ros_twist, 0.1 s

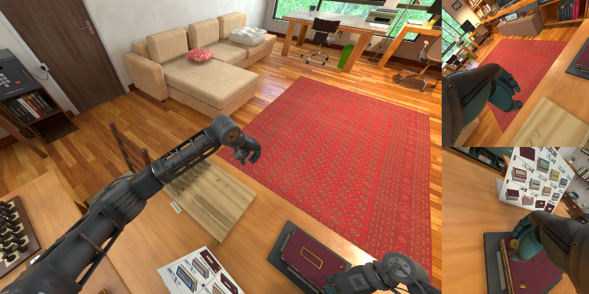R 387 -332 74, 1 1 -100, -56 83 0, 32, tips 15 23 124, 24 70 126, 6 71 125, -10 40 66. L 646 73 280, -2 3 -100, -73 68 3, 20, tips 15 -29 125, 24 -64 126, 6 -65 125, -10 -41 66. Base. Camera 233 28 819, 62 24 -75, 36 -93 0

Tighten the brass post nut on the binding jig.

right_twist: {linear: {x: -0.005, y: 0.003, z: -0.002}, angular: {x: 0.01, y: 0.01, z: 2.06}}
right_gripper: {position: 0.033}
right_thumb: {thumb_x: 0.000, thumb_y: 0.000, thumb_z: 0.000}
right_index: {index_x: 0.000, index_y: 0.000, index_z: 0.000}
right_middle: {middle_x: 0.000, middle_y: 0.000, middle_z: 0.000}
right_ring: {ring_x: 0.000, ring_y: 0.000, ring_z: 0.000}
left_twist: {linear: {x: 0.000, y: 0.000, z: 0.000}, angular: {x: 0.00, y: 0.00, z: 0.00}}
left_gripper: {position: 0.020}
left_thumb: {thumb_x: 0.000, thumb_y: 0.000, thumb_z: 0.000}
left_index: {index_x: 0.000, index_y: 0.000, index_z: 0.000}
left_middle: {middle_x: 0.000, middle_y: 0.000, middle_z: 0.000}
left_ring: {ring_x: 0.000, ring_y: 0.000, ring_z: 0.000}
cmd_vel: {linear: {x: 0.000, y: 0.000}, angular: {z: 0.00}}
